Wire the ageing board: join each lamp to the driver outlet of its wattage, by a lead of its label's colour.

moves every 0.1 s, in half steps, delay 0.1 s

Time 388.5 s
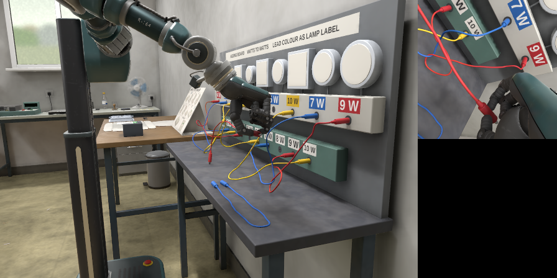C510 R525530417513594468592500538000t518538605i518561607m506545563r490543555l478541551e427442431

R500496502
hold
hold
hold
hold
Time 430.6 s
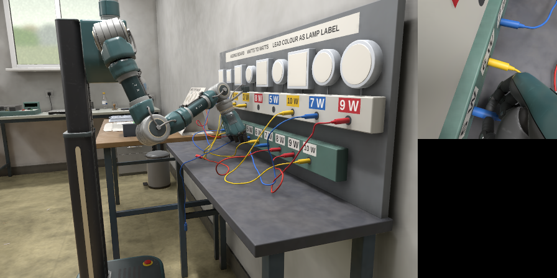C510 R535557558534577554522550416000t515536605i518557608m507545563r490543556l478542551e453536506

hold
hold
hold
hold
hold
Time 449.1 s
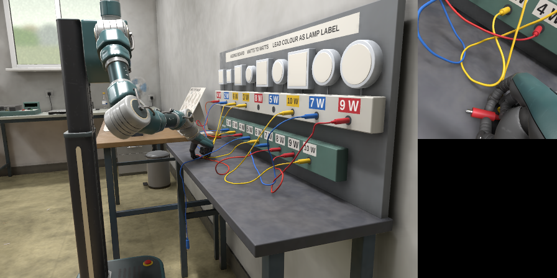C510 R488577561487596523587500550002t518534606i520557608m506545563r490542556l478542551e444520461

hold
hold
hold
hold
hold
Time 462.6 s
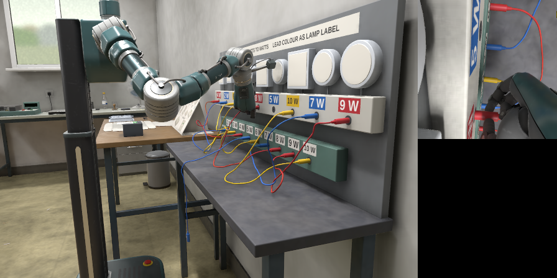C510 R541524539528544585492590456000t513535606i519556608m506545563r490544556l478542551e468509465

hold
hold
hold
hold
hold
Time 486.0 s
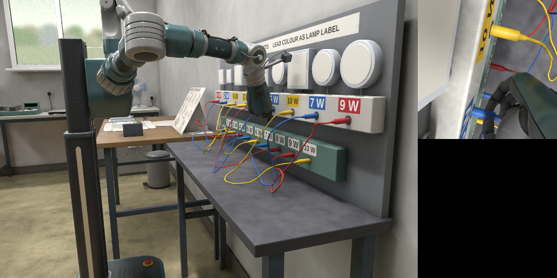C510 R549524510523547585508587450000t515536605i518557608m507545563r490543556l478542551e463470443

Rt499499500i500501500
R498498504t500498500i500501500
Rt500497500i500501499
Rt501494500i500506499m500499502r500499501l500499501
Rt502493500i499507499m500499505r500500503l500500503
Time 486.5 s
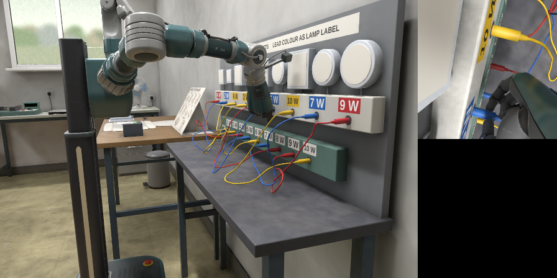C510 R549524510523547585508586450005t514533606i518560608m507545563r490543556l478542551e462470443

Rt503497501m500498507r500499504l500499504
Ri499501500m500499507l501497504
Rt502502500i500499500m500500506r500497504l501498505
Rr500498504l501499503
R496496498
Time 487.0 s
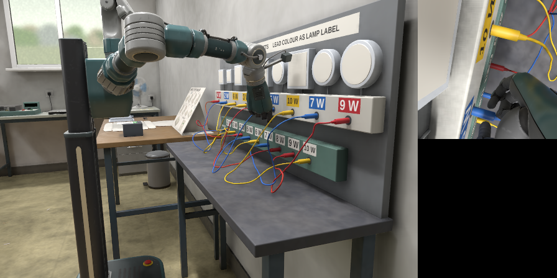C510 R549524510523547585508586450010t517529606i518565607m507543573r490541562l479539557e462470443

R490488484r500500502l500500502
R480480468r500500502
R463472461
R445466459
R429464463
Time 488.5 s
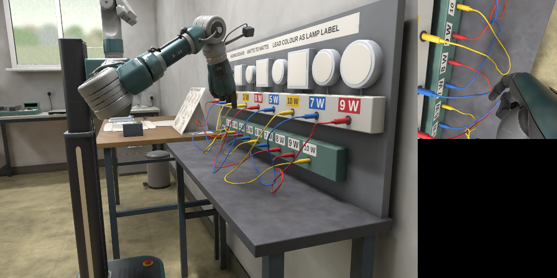C510 R519508492523547585508587451042t514508618i515586619m507544574r490540565l479539560e440502432

hold
hold
hold
hold
hold
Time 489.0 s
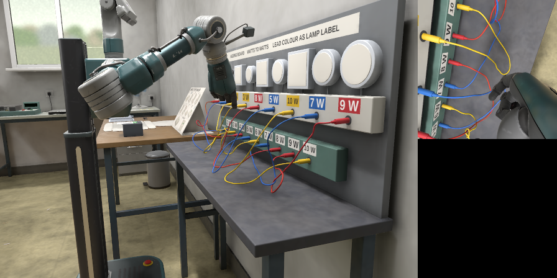C510 R519508492523547586508587451042t515508618i515586619m507544574r490540565l479539560e440502432

hold
hold
hold
hold
hold
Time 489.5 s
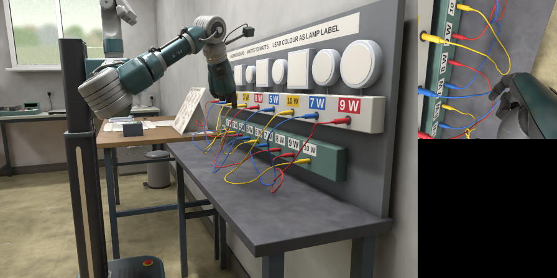C510 R519508492523547586508587451042t515508618i515586619m507544574r490540565l479539560e440502432

done
